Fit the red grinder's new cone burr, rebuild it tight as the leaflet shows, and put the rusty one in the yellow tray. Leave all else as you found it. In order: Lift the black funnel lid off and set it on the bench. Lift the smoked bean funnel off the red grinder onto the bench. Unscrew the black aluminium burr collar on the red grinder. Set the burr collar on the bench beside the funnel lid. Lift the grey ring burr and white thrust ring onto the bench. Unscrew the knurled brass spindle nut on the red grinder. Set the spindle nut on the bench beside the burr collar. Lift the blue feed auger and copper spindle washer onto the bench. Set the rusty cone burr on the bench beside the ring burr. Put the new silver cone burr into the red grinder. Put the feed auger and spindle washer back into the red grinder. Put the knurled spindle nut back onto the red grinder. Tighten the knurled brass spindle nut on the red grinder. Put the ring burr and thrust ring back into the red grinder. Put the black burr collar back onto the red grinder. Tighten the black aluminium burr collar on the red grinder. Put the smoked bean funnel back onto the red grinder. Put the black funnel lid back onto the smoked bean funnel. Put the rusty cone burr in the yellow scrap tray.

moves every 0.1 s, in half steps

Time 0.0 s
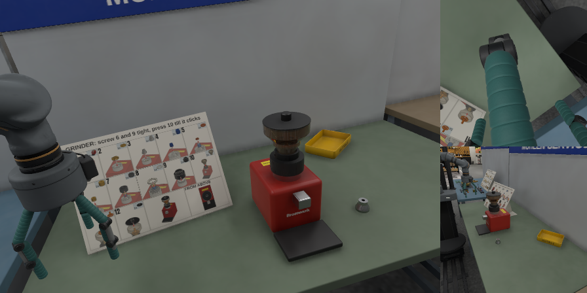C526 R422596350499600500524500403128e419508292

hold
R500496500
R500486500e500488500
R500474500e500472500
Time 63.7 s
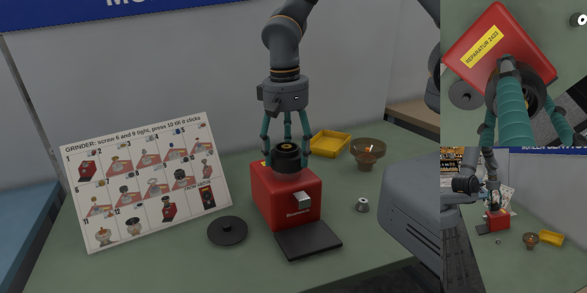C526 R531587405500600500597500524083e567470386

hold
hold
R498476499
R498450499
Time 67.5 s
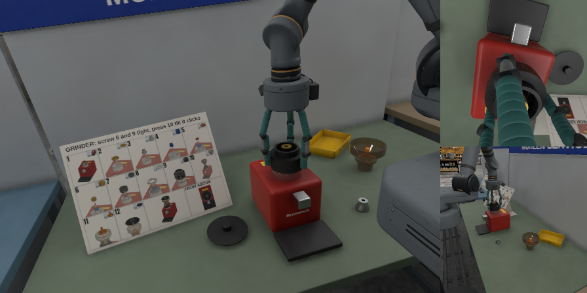C526 R531587405500600500462499407085e564468386

hold
hold
R502500499
hold
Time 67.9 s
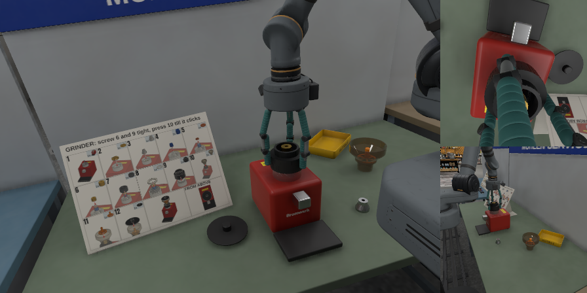C526 R531587405499600500462500407082e565468386

R502500499501492498500
R502500499501450498500
R502500499501406498500
R502498499501388498500
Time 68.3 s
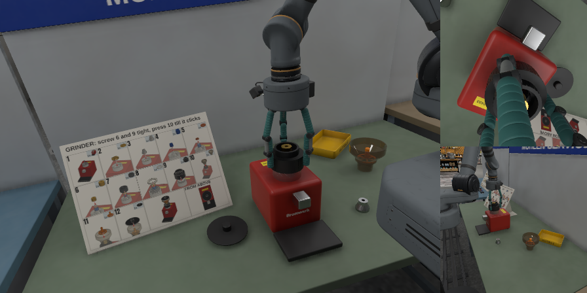C526 R531587405499600500504500400083e565468386

R502498499501374498500
R503498497498364499500
R501496498500348500500
R501496498496362499500
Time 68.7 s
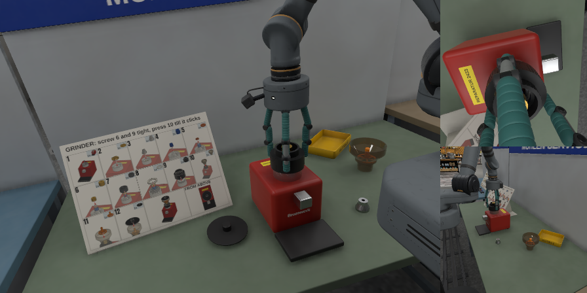C526 R531587405500600499578499438083e566469387

R501498498500368500500
R501496498498368499500
R501496498494370498500
R501498498502370499500
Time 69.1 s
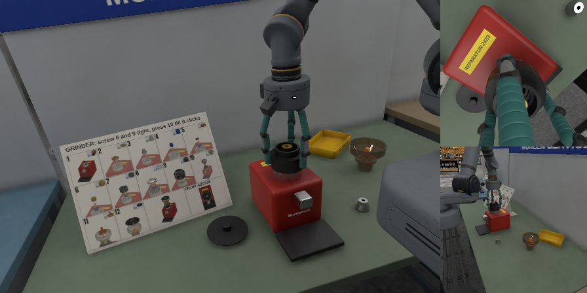C526 R531587405499600499598501521083e567469386

R500496500499366498500
R501496498501368496500
R500496500503376497500
R501496498501416502500
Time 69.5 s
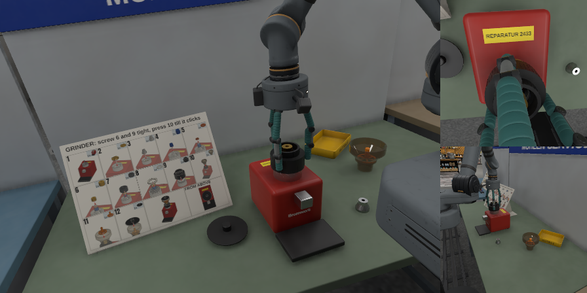C526 R531587405502600501550498586083e567470386

R500498500501458504500
R500498500
hold
hold
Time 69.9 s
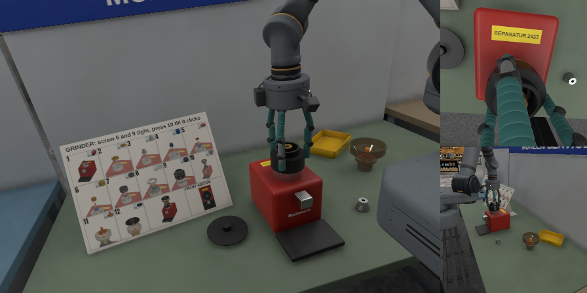C526 R531586405500600500544500590082e568469386

R500500500500500500490
R500500500500508500500
R500500500500516500500
R500500500500520500500
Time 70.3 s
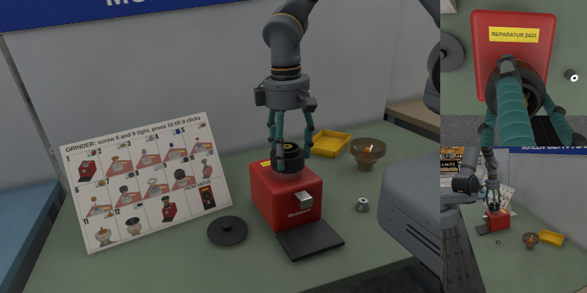C526 R531586405500600500551500586082e567469386

R500500500500520500500e504504501
R500500500500520500500
R500500500500518500500
R500500500500522500500
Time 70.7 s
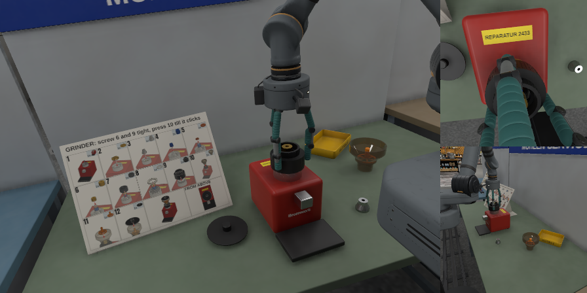C526 R531586405500600500563500578082e568470386

R500500500500544500500
R500500500500568500500
R500500500500578500500
R500500500500578500500
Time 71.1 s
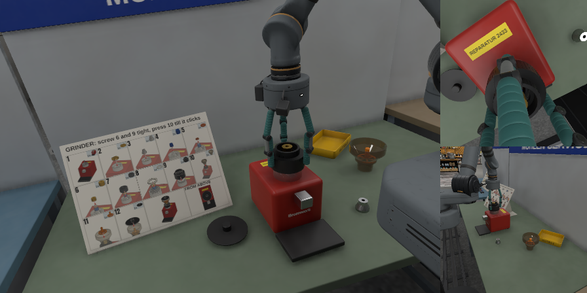C526 R531587405500600500592500538082e567470386

R500500500500578500500
R500500500500580500500
R500500500500578500500
R501500498500578500500
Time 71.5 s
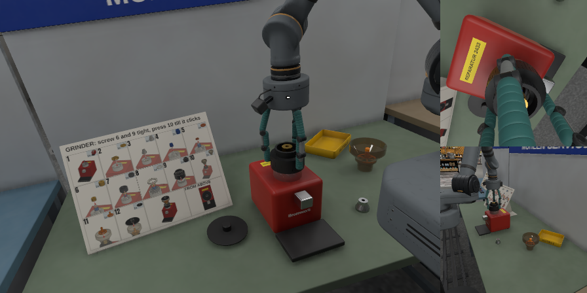C526 R531587405500600500598500479082e567469386

R501500498500578500500
R501500498500578500500
R501500498500578500500
R501500498500578500500
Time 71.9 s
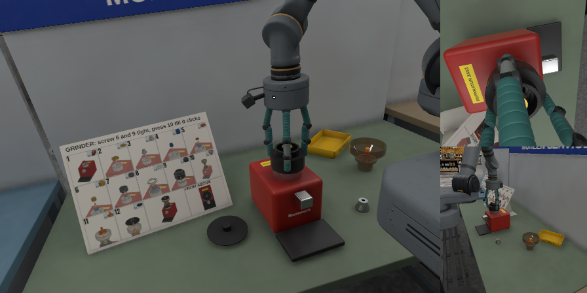C526 R531587405500600500574500433082e566469386

R501500498500578500500
R501500498500578500500
R501500498500578500500
R501500498500574500500
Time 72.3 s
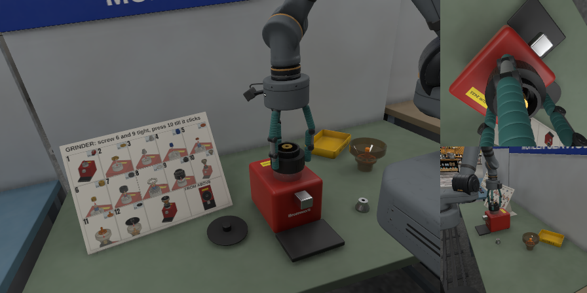C526 R531587405500600499517500401082e565468386

R501500498500546500500
R501500498500516500500
hold
hold
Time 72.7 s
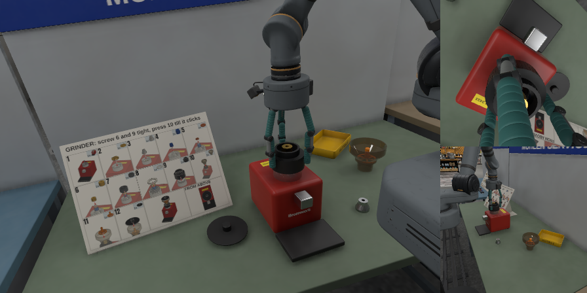C526 R531587405500600499503499400082e565468386

R501500498500460500500
R501500498500422500500e510504501
R501498498500408500500
R501498498500406500500
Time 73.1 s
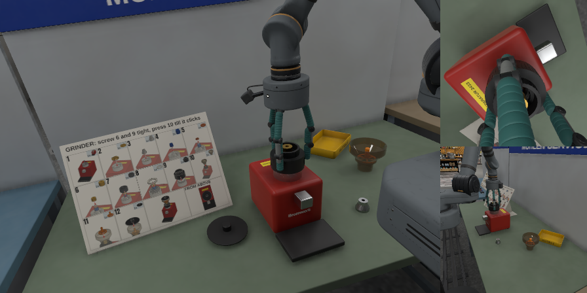C526 R531587405500600500555500416082e566469386

R501498498500406500500
R501498498500408500500
R501496498500406500500
R501496498500408500500
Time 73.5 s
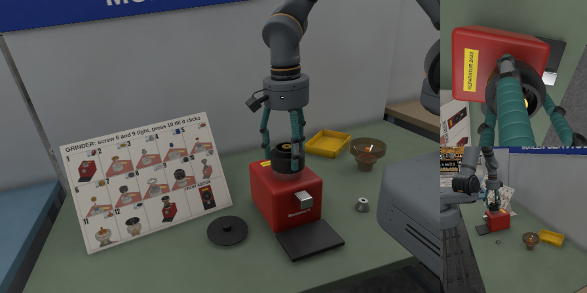C526 R531587405500600500596500472082e567469386

R501496498500408500500
R501496498500408500500
R500494500500408500500
R500494500500412500500
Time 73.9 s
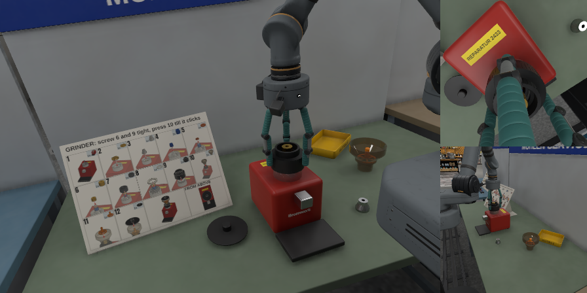C526 R531587405500600500592500540082e567469386

R500494500500434500500
R500494500500454500500
R500494500500464500500
R500494500500466500500
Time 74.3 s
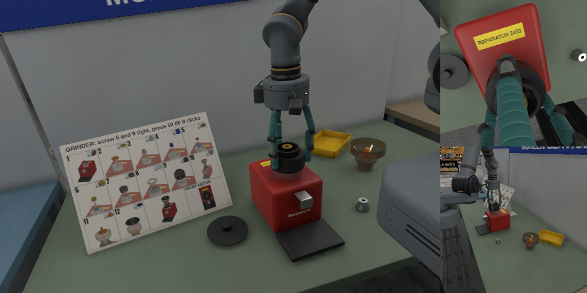C526 R531586405500600500572500570082e568470386

R500494500500466500500
R500494500500466500500
R500494500500466500500
R500494500500466500500
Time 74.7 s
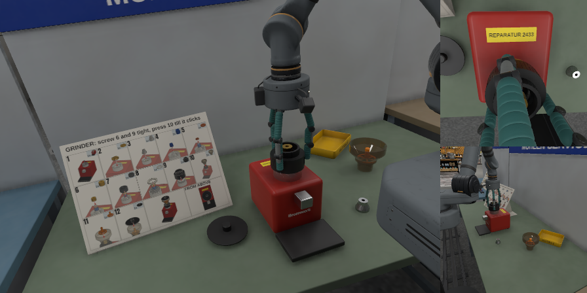C526 R531586405500600500551500586082e568470386

R500494500500468500500
R500494500500466500500
R502498501500466500500
R502500499498466499500
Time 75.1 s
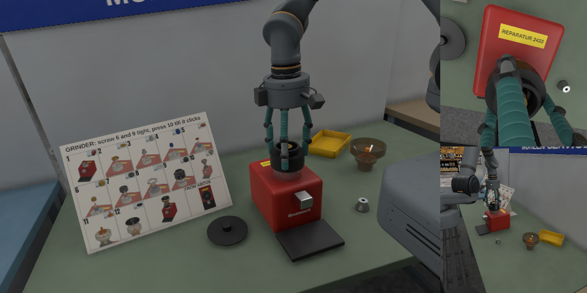C526 R531586405499600500527500596082e568469386

R501500498499468498500
R500498500501468498500
R500498500500466500500
R500500500500466500500
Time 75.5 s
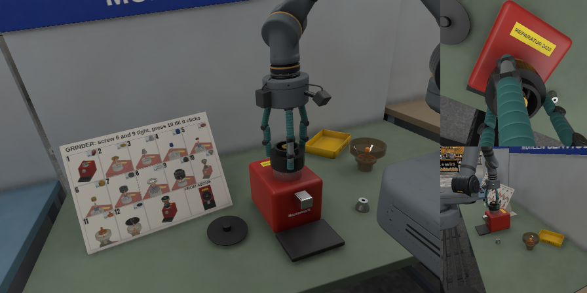C526 R531586405500600500505500600082e568470386

R502500501500466500500
R500498500500466500500
R501498498500468500500
R501498498500470500500
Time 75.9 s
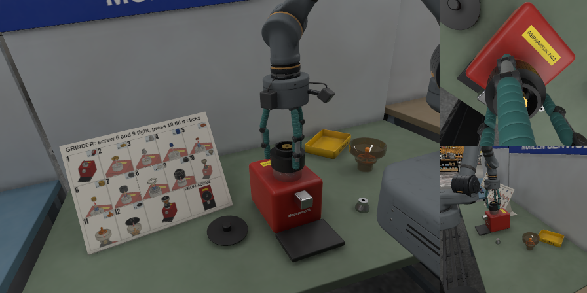C526 R531586405500600500477500597082e568470386

R500498500500480500500
hold
hold
hold
R500476500
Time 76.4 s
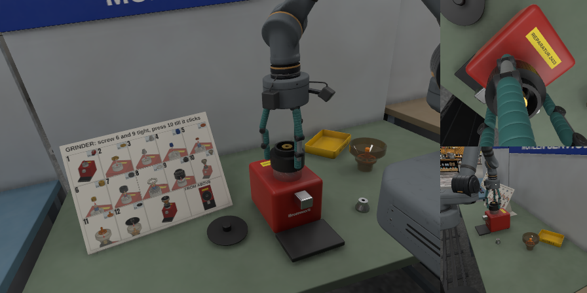C526 R531586405500600500471500596082e568470386

R500452500
R502428501
R499414498500502500500
R486422492500508500500
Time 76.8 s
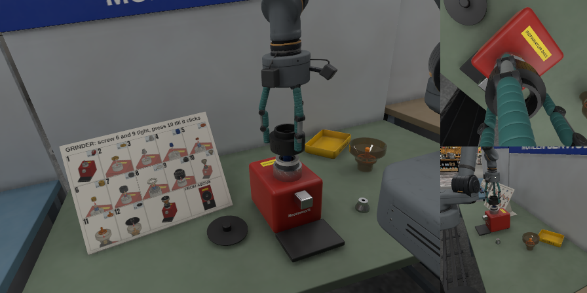C526 R531574405500600500471500596082e575465382

R470444481501518498500
R447474466501532498500
R426498452500542500500
R414510444500546500500
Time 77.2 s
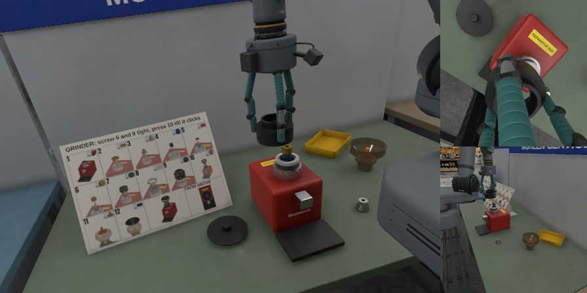C526 R521565398500600500493500600082e570465379

R411510441499548502500
R411512441499548502500
R413512442501548502500
R412514444501550502500e431526478
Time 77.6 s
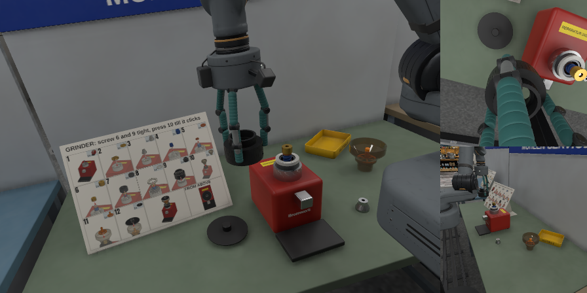C526 R502567385501600500529500596082e553468374

R413520442501550502500
R416532445499550502500
R419542448499550504500
R426556452501550504500
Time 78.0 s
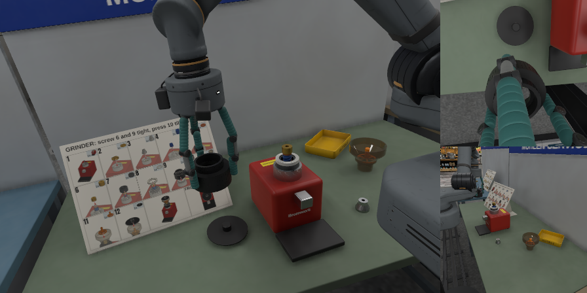C526 R486573374502600499559500580082e536476368

R435568458501548502500
R447582466499550502500
R458592473499550504500
R471596483501550504500
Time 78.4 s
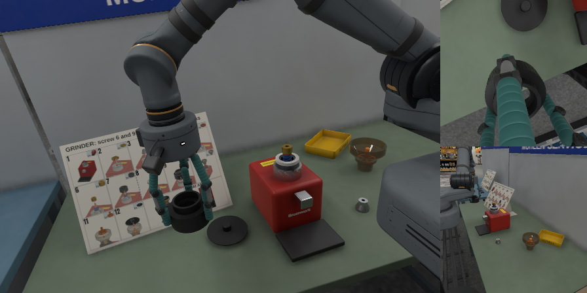C526 R473589365502600499585499553082e522487364

R484600489501546502500
R491604495501532502500
R496604499499518504500
R500594500499508504500
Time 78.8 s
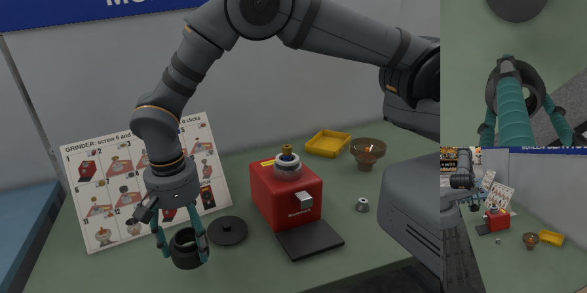C526 R469615362501600500597499525082e513501363

R503578503
R501556502
R499536502
R499516502
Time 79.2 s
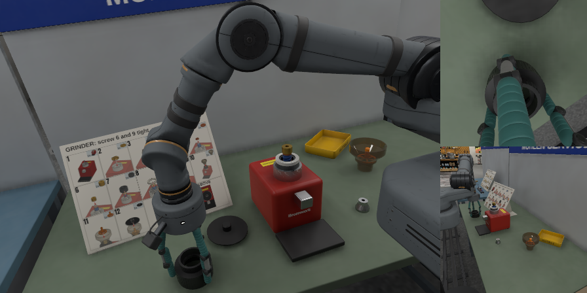C526 R469628362500600500597500524082e509510363

hold
R502500501500500500500
hold
R502502501500500500514
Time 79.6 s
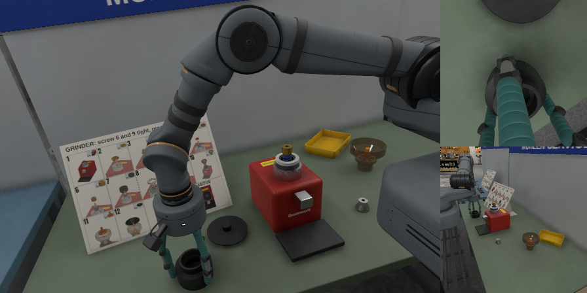C526 R469628362500600500597500524082e509511363

hold
hold
hold
R500494500
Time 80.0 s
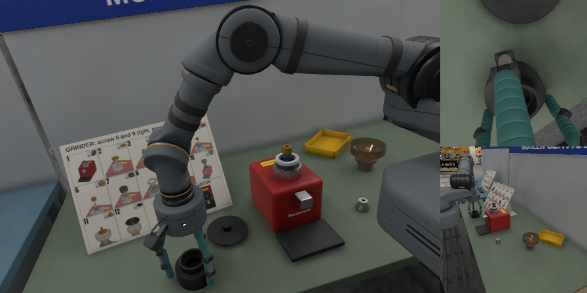C526 R469629363500600500597500524096e509511363

R500470500
R500444500500500500474
R500416500
R500398500
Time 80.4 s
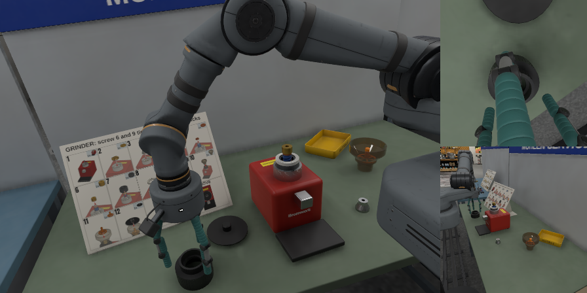C526 R469617363499600500597501524088e512502363

R501392502
R505390504
R514392508
R523392515
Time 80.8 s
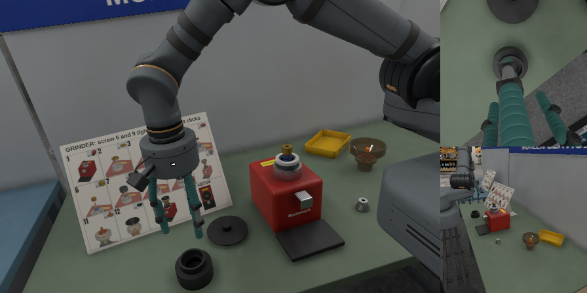C526 R470594363499600500597501524070e521488363

R536400525
R550410535
R566428544
R577444551
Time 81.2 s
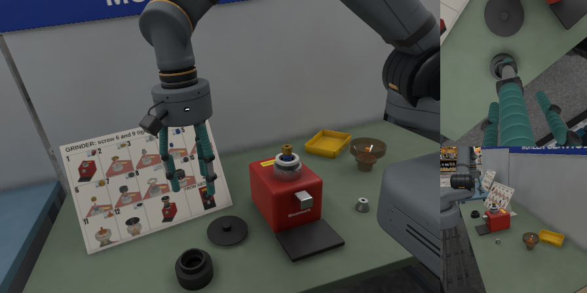C526 R481574371499600500597501524070e535475367

R586462556
R593476560
R595488561
R594496563
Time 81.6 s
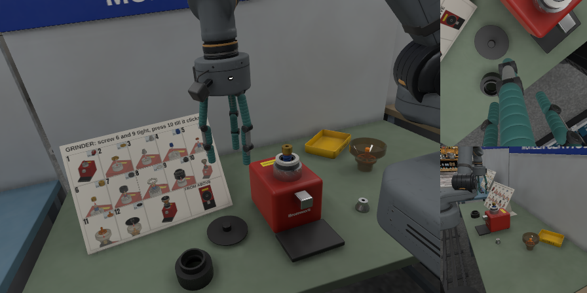C526 R497568382499600500597501524070e553468373

R594500563
R594502563
R591510560
R586520556
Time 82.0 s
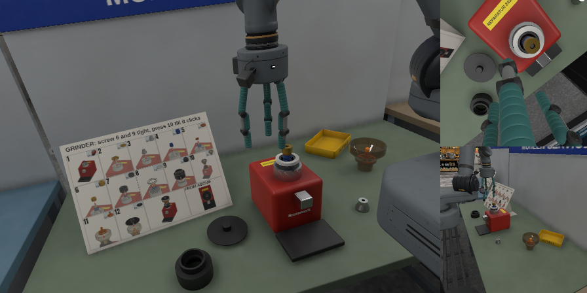C526 R520569397499600499597501524070e568465379

R570524545501500496500
R551524533
R526516518
hold
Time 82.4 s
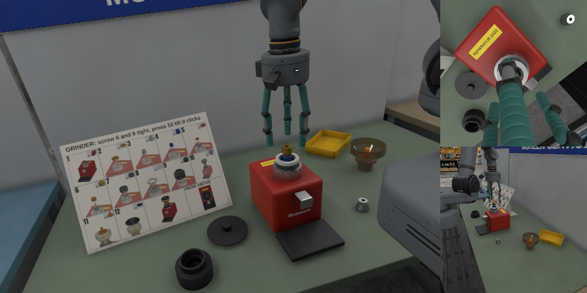C526 R531573405500600500597500524070e574465382

hold
hold
R501534498e490514512
R501566498
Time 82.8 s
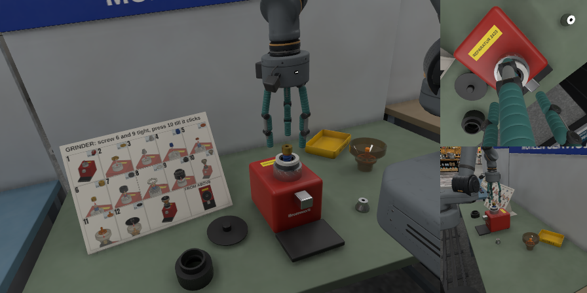C526 R531576405500600500597499524070e573466383

R501572498
R498558499
R499532498
R502510499
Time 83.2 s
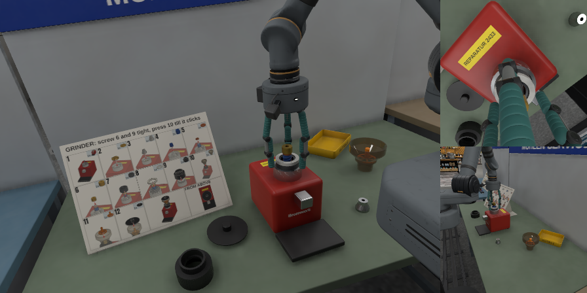C526 R531588405501600500597499524070e566471387

hold
R500498500499500502476
hold
hold
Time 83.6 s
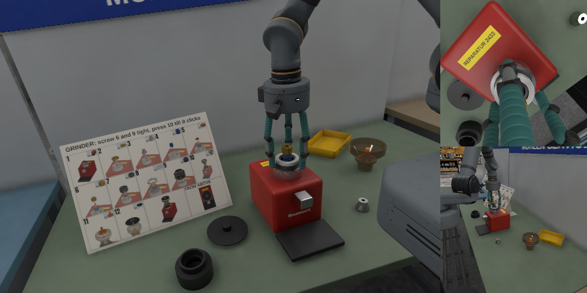C526 R531588405500600500597500524064e567471387

hold
hold
hold
hold
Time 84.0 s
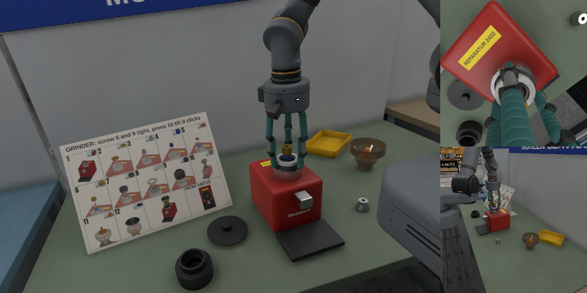C526 R531588405500600500597500524057e567470387

hold
hold
hold
R500486500
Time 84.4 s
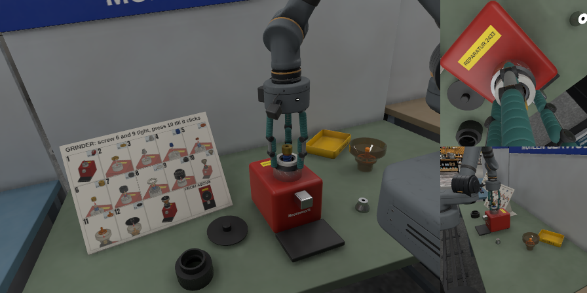C526 R531588405500600500597500524057e567470387

R500468500
R500450500
R500436500
R499426502
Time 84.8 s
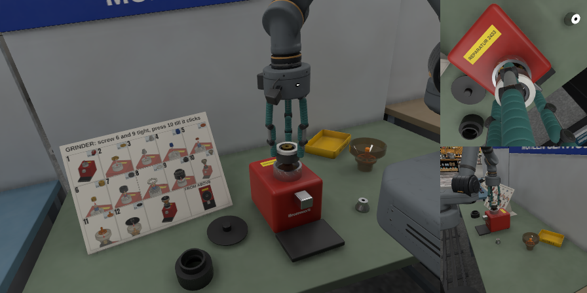C526 R531579405500600500597500524057e572467384

R501424502
R511434513
R522448531501500498500
R540474557
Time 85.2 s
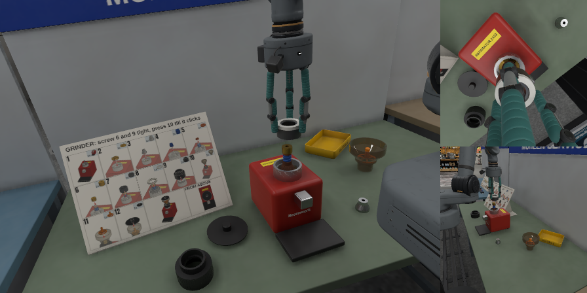C526 R534564408500600500597500524057e579464381

R555498576
R563514585
R564520587
R561528584
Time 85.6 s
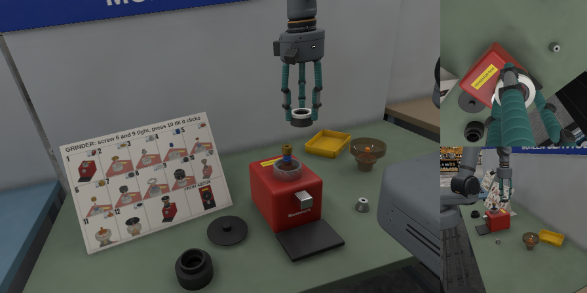C526 R546566426500600499597500524057e584466389

R558540581
R555556576
R549570568
R539582553
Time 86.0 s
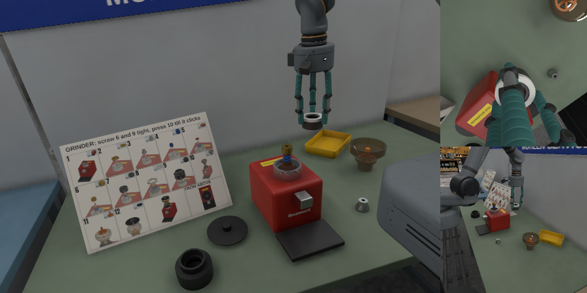C526 R557576441500600499597500524057e585472402

R530592540
R519602526
R510604515
R505608506
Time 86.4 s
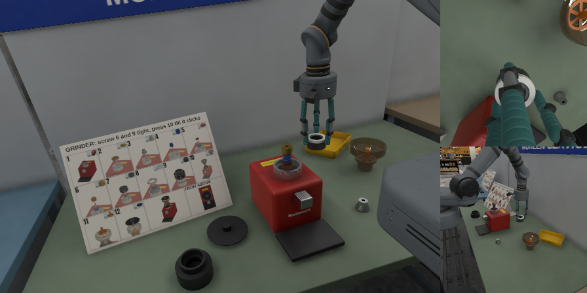C526 R563601450501600500597500524057e583483415

R502606501
R498600499
R498586499
R499562498
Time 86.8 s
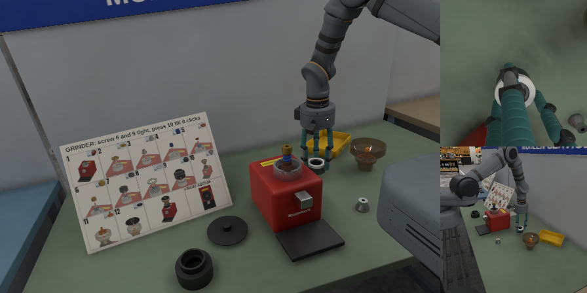C526 R563623450501600500597499524057e578498424

R499538498
R497516497
hold
hold
